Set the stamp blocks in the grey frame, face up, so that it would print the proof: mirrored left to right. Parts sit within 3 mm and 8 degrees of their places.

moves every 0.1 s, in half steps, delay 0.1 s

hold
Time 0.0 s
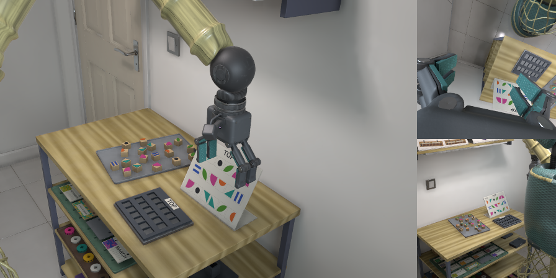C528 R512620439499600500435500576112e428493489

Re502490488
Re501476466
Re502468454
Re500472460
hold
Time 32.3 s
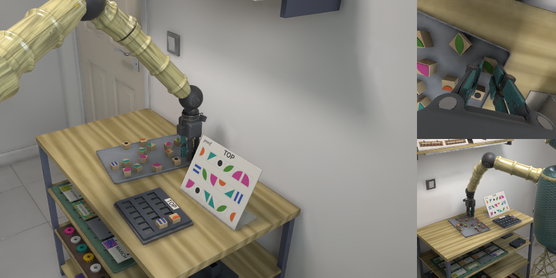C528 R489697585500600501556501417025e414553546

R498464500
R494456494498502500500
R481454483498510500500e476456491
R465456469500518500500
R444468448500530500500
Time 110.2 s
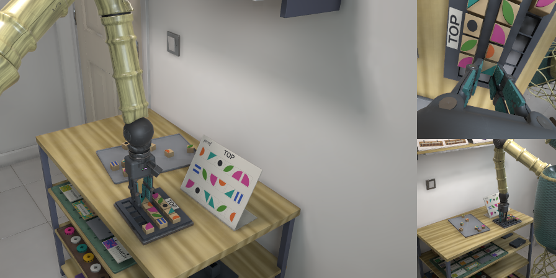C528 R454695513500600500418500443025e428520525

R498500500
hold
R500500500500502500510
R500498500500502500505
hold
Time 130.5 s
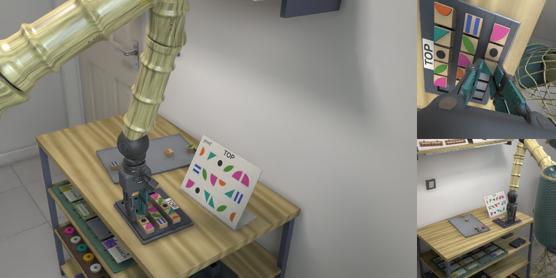C528 R453694495500600500418500443025e481522470

hold
hold
hold
R498498500500500500510
R498498500500500500505
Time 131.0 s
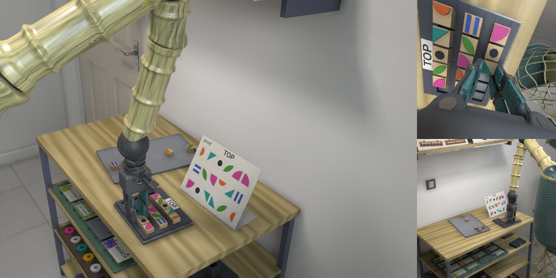C528 R453695495500600500418500443025e481523470

hold
R500496500
R500490500
R498484502
R496472504
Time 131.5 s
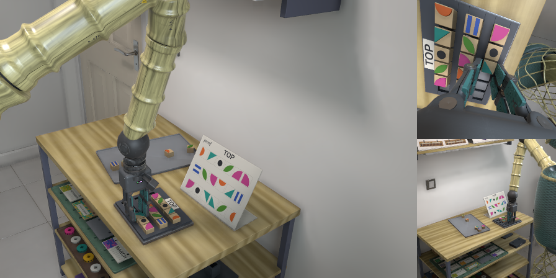C528 R453693495500600500418500443030e480522470

R494464510498494500500
R485466529498482500500
R474476551500468498504
R465486571500456498500e421478589
R459496582500448500500e425492589
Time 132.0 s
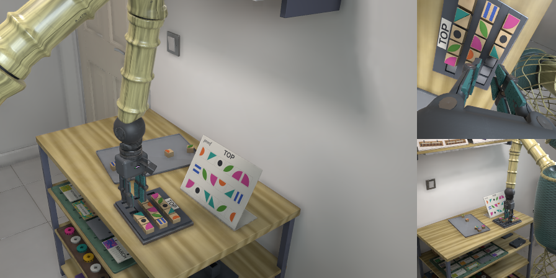C528 R449686503500600500429500429034e466511483

R455500590500444502500e437500576
R453500592500442500500e468510545
R455498590500442500500e507520514
R457498590500440502500e526528503
R457498592500440502500e528534505
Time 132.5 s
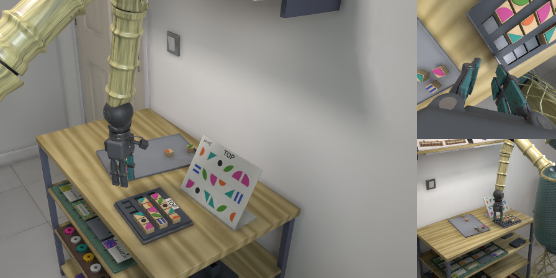C528 R437686528500600499476499403034e453512499

R453500592502442500500e522538511
R455500590502442500500e519540517
R459500586502444500500
R463504579502450502500
R467508571500456502500
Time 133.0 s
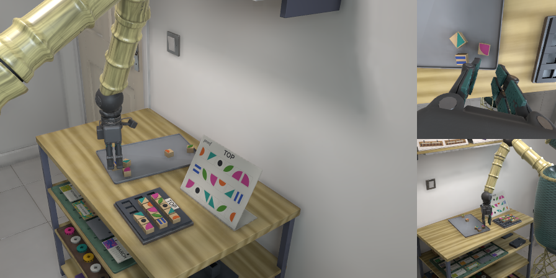C528 R425686552500600500530500405034e458522504

R474510553500466500500
R481512537502476500500
R491512520502486500500
R496512508502494500500
R498510504502498500500
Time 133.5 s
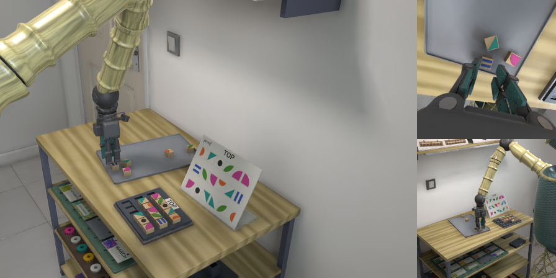C528 R419689563500600499552499415034e458530510

R500506500
R500502500500500500500
hold
hold
hold
R496508498e502508504
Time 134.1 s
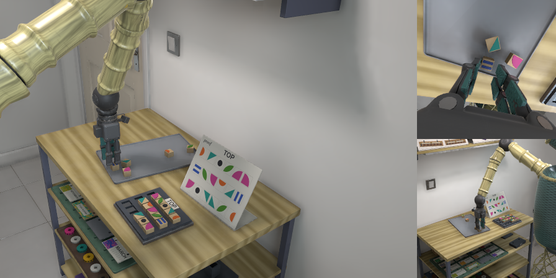C528 R420691564500600500553500415034e458531512

R494516498500498500500
R494522500
R496522500
R498518500
R500512500
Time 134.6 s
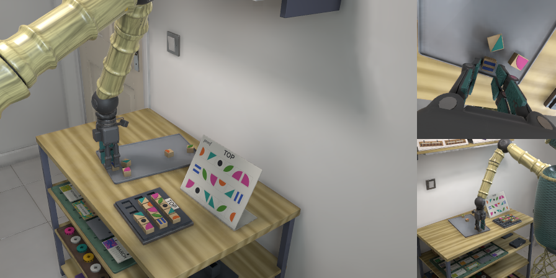C528 R418695563500600500554500416034e457534514

hold
hold
R500500498500500500481
hold
hold
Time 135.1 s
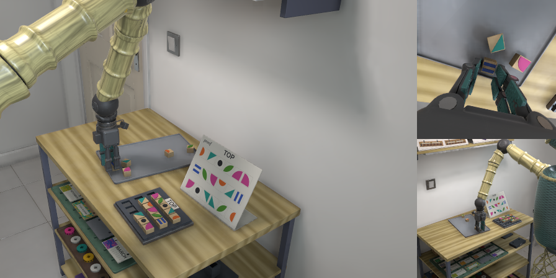C528 R419697563500600500553500415029e457535515

hold
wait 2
R498490500
R498478500
R500464500
R502456496500504500500
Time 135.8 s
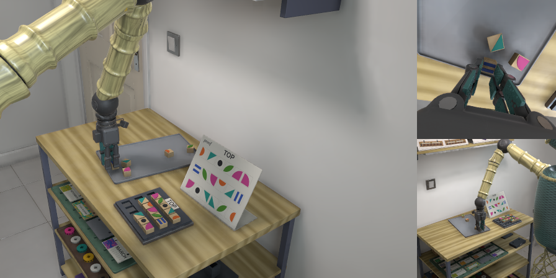C528 R419695563500600500553500415025e457534514

R508454488500512500500e513468465
R515458477500524500500
R527470461500538500500
R536482449500550500500
R538492443500558500500
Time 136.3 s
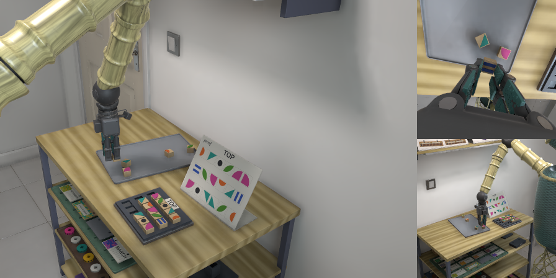C528 R422684558500600500537500407025e459524505

R540498440498560500500e495468476
R542500438498560500500e495472478
R542500438500560500500e489470482
R540498438500560500500
R540498440498560498500
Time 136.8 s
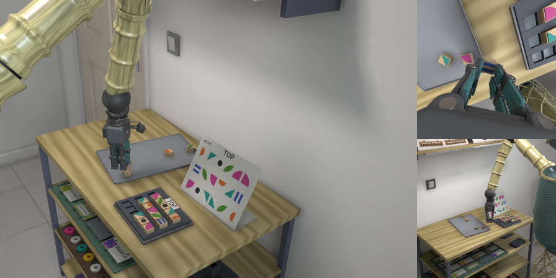C528 R434683542499600501481501402025e457515499

R540500440498560498500
R540502442498558500500
R538506445500554500500
R532508453500546500500
R521510465498534498500
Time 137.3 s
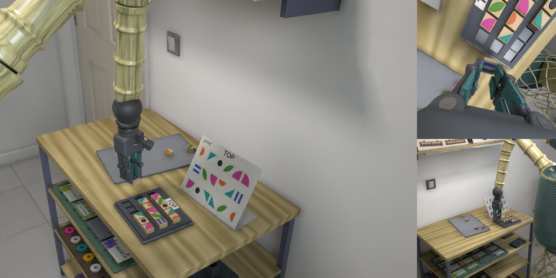C528 R445683525499600501432500427025e451508498

R515512475498524498500
R510514488500514500500
R504514494500506500500
R502510498
R498506500
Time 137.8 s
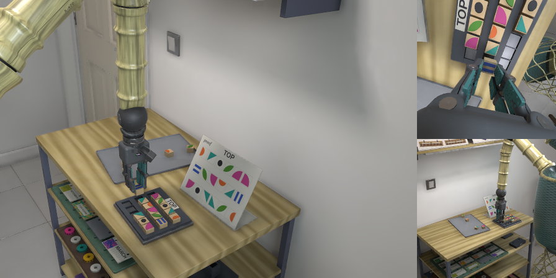C528 R449687519500600500418500443025e448510503

R498502500
hold
hold
R500506500
R502514502500502500500
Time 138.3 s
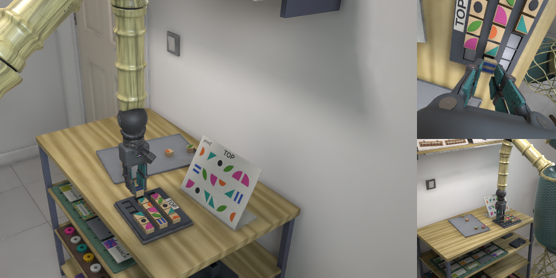C528 R449688519500600500418500443025e447510504

R502518502
R500518500
R500518500
R498516500
R498514500
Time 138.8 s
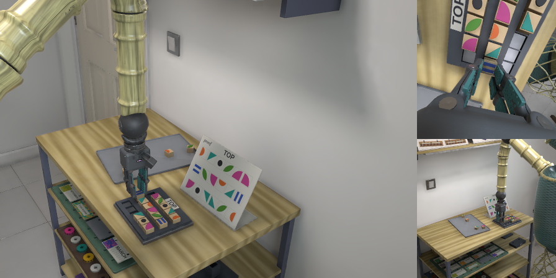C528 R449692520500600500418500443025e445515510

R498514500
hold
R498504500
hold
hold
